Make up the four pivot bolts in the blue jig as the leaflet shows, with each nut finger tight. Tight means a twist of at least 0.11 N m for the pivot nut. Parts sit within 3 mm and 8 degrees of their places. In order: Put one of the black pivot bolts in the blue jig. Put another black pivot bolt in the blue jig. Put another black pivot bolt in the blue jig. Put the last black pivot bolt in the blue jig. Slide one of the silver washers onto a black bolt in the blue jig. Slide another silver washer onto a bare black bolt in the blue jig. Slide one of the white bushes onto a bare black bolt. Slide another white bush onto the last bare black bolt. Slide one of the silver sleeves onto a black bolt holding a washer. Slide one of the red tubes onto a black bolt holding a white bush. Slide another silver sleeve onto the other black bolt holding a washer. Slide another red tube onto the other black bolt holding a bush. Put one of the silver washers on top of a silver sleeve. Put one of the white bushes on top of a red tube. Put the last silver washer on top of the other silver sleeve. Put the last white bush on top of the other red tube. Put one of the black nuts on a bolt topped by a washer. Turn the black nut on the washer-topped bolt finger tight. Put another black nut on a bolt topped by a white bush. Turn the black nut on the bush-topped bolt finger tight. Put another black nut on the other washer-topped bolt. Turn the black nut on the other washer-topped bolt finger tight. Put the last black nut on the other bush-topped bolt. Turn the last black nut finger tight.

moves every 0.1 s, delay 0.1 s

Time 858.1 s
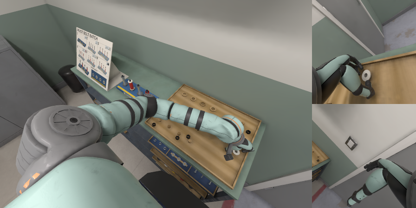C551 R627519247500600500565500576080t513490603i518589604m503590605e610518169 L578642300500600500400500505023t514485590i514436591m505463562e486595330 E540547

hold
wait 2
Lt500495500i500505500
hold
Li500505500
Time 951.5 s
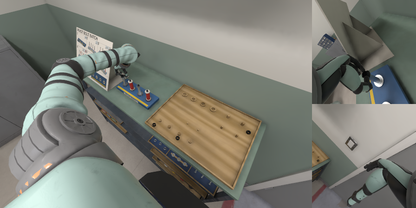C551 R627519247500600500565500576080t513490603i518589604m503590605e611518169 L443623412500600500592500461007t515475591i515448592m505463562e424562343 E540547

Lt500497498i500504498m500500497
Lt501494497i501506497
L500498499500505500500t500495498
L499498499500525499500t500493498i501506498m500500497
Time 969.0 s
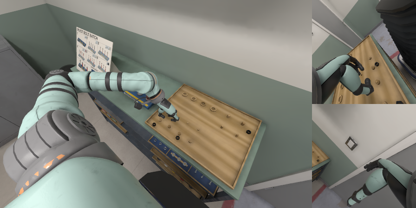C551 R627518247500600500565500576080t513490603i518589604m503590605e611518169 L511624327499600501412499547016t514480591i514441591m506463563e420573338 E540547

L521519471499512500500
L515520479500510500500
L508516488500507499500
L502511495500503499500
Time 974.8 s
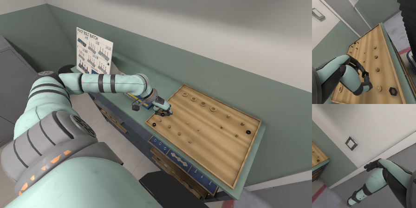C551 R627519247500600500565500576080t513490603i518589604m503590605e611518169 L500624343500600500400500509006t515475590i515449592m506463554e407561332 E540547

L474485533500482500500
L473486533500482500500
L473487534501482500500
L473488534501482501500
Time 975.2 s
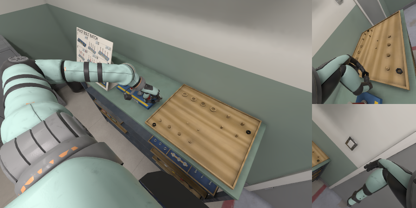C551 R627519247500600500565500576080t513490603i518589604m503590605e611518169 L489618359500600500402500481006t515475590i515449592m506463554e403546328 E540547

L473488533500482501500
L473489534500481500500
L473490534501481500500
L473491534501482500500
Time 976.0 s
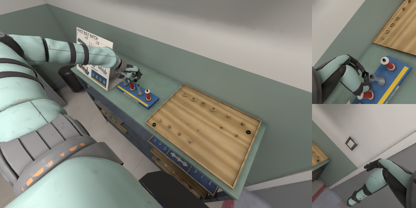C551 R627519247500600500565500576080t513490603i518589604m503590605e611518169 L465611390500600499427500431006t514475590i515449591m506463554e404535327 E540547

L478509526501484501500
L484513518501487501500
L492513509501492501500
L498510502501496500500
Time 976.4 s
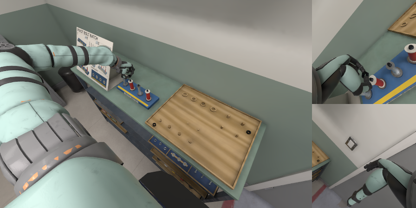C551 R627519247500600500565500576080t513490603i518589604m503590605e611518169 L457616401500600500444500417006t514475590i515449591m506463554e403544328 E540547

hold
hold
L500499498
L500499499
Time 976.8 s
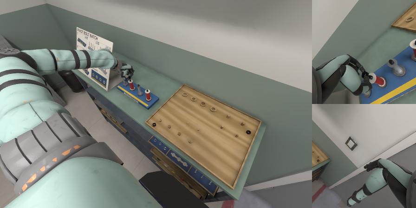C551 R627519247500600500565500576080t513490603i518589604m503590605e611518169 L457618402500600500446500416006t514475590i515450591m506463554e403545328 E540547

hold
hold
hold
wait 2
L500503498
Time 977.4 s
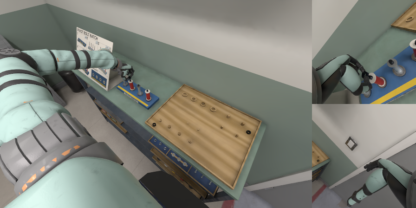C551 R627519247500600500565500576080t513490603i518589604m503590605e611518169 L457618402500600500446500416006t514475590i515450591m506463554e403545328 E540547

L500507498
L499505499
L499503499
L499502499
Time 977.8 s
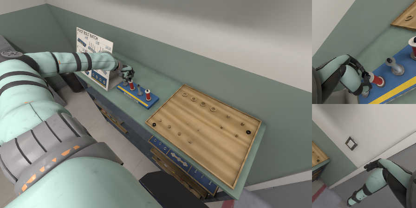C551 R627519247500600500565500576080t513490603i518589604m503590605e611518169 L457621402500600500446500416006t514475590i515450591m506463554e403548328 E540547

L500501499
hold
hold
hold
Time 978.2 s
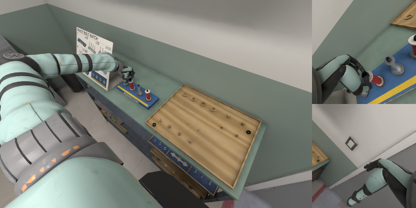C551 R627519247500600500565500576080t513490603i518589604m503590605e611518169 L457622402500600500446500416006t514475590i515450591m506463554e403549329 E540547

hold
L499498498
hold
L500498498
hold
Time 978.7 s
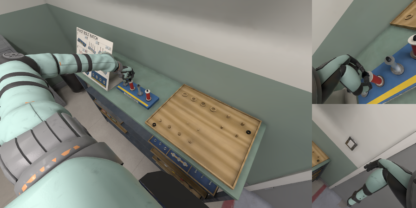C551 R627519247500600500565500576080t513490603i518589604m503590605e611518169 L457622401500600500446500416006t514475590i515449591m506463554e403548328 E540547

hold
L500499499500517501500e498519499
L500499500500533501500
L499498500499540500500
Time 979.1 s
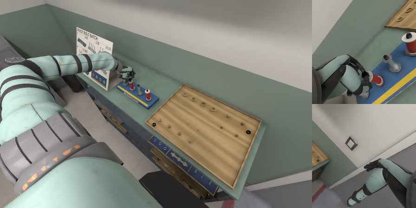C551 R627519247500600500565500576080t513490603i518589604m503590605e611518169 L457622401499600500427499432006t514475591i515449591m506463554e402555328 E540547

L500498499500544499500
L501499499500546499500
L501499499500545500500
L502498499500531500500
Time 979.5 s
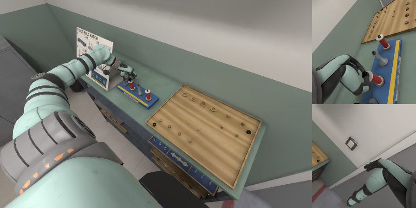C551 R627518247500600500565500576080t513490603i518589604m503590605e611518169 L457622401501600500400501494006t514475590i515450591m506463554e413569334 E540547

L501498499500513501500
hold
Lt501497499i501504498
hold
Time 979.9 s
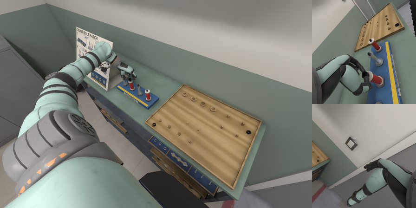C551 R627519247500600500565500576080t513490603i518589604m503590605e611518169 L457622401500600500400500505006t515475591i515449591m506463554e416570336 E540547

L500498499t500499499i500502499
L500498499t499500500i499500500
Lt499501500i500499500
Lt499502500i500498500
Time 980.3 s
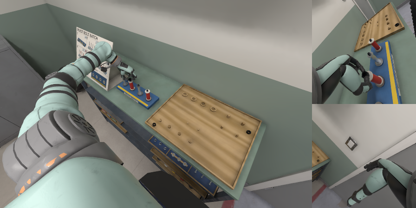C551 R627519247500600500565500576080t513490603i518589604m503590605e611518169 L457622401500600500400500505008t515476591i515448591m506463554e416570336 E540547

Lt500503500i500498500
Lt500504500i500497500
Li500496500m500500501
Lt499500500m500500504
L500498499500485500500t500499500i499498500m500500505
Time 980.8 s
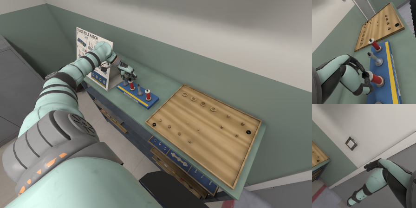C551 R627519247500600500565500576080t513490603i518589604m503590605e611518169 L457622401500600500400500505013t514480591i515445591m506463555e416570336 E540547

L499498499500463500500m500500505
L497498499501450501500m499500504
L498498499501446500500
L501498498501450499500m500500502
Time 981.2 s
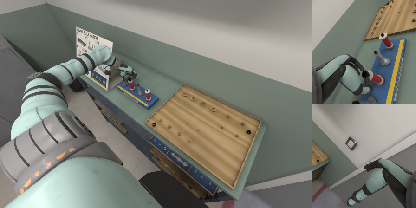C551 R627518247500600500565500576080t513490603i518589604m503590605e611518169 L456622402498600499414498449013t514479591i514443591m505463561e403559328 E540547

L501498498501457499500m500500501
L501498498500460499500
L500499498500457500500
L498497499501450500500
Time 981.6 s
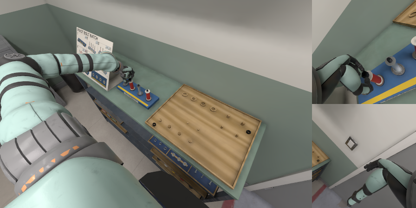C551 R627519248500600500565500576080t513490603i518589604m503590605e611518170 L456622401499600498465498406013t514479591i514443591m505463562e404549329 E540547

L498496499502446500500
L499497499502446501500
L501498499501464501500
L501498499500487501500
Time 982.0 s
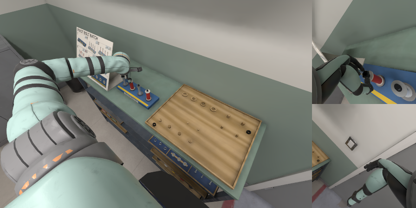C551 R627518247500600500565500576080t513490603i518589604m503590605e611518169 L456621401500600500540500409013t514479591i514443591m505463562e410559334 E540547

hold
hold
hold
hold
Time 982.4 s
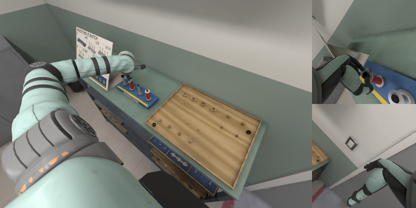C551 R627519247500600500565500576080t513490603i518589604m503590605e611518169 L456621401500600500545500411013t514479591i514443591m505463562e410559334 E540547

Lt500495500i500504500
Li500505500
hold
Lt500497500i500505500
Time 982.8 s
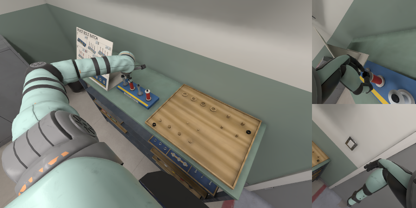C551 R627519247500600500565500576080t513490603i518589604m503590605e611518169 L456621401499600500545500411007t514475591i515447592m505463562e410559334 E540547

Lt500503500i500501500
Lt500500498i500503498
Lt500497497i501505497m500500497
Lt500494497i501506497
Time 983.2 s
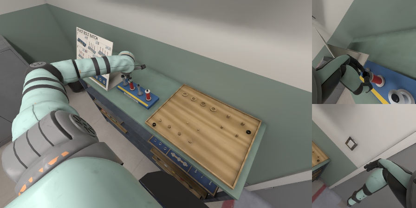C551 R627519247500600500565500576080t513490603i518589604m503590605e611518169 L456621401499600500545500411007t514476590i515448591m505463562e410559334 E540547

L500499499500508500500
L500499499500529500500t501494498i501506497m500500497
L500499499500546499500
L500499499500551499500m500500497
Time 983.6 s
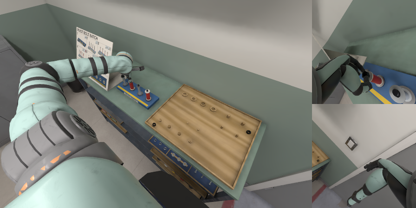C551 R627519247500600500565500576080t513490603i518589604m503590605e611518169 L456622401499600499517499402006t515475590i515449591m505463558e405553331 E540547

L500499499500550499500m500500497
L500499500500545499500
L500499501500540499500e496509497
L500498501500541500500m500499498
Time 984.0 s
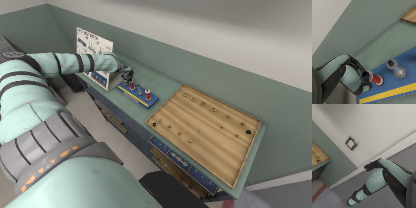C551 R627519247500600500565500576080t513490603i518589604m503590605e611518170 L457622401499600499448499415006t515475590i515449591m505463555e403550329 E540547

L499498500500547499500
L500498499500553498500
L501499498500555499500
L502499498500546499500
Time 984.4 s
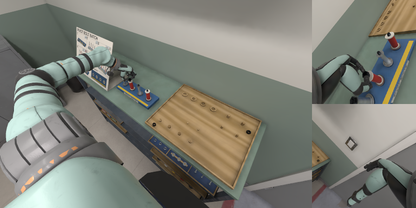C551 R627518247500600500565500576080t513490603i518589604m503590605e611518169 L457622402500600500404500473006t515474590i515449591m505462553e410567332 E540547

L502498498500525500500
L501498498
L500498498500501501500
hold
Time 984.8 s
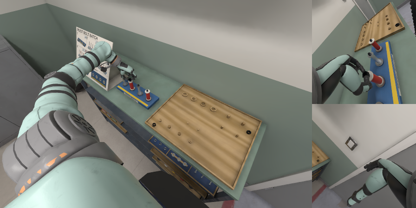C551 R627519247500600500565500576080t513490603i518589604m503590605e611518169 L457622401500600500400500505006t515474590i515449591m505462553e415569335 E540547

Lt500496499i501504499
Lt500499500i500501500
Lt500501500i500499500
Lt500502500i500498500
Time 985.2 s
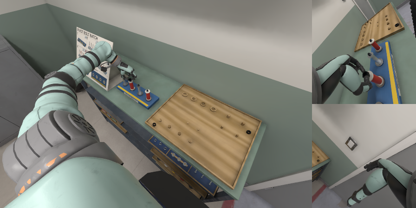C551 R627519247500600500565500576080t513490603i518589604m503590605e611518169 L457621401500600500400500505006t515475590i515449591m505462553e415569336 E540547

Lt500502500
Lt500503500i500497500
hold
hold
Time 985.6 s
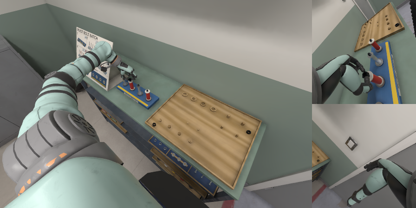C551 R627519247500600500565500576080t513490603i518589604m503590605e611518169 L457622401500600500400500505011t515477590i515446591m505462553e415569336 E540547

L499499499500493500500t499500500i499498500m500501504
L499499500500472500500m500500505
L499498500500453500500m500500505
L498497499501447500500i500499500m500500505
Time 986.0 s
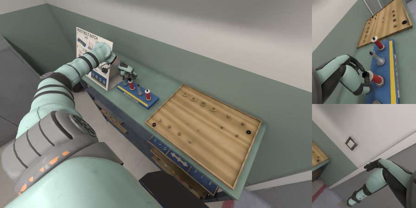C551 R627519247500600500565500576080t513490603i518589604m503590605e611518169 L457622401499600499403499476012t514478590i514444591m505463557e407565330 E540547

L499497498501448500500m500501504
L501498497501454499500m500501503
L501499497501459499500m500500502
L501499498500459499500
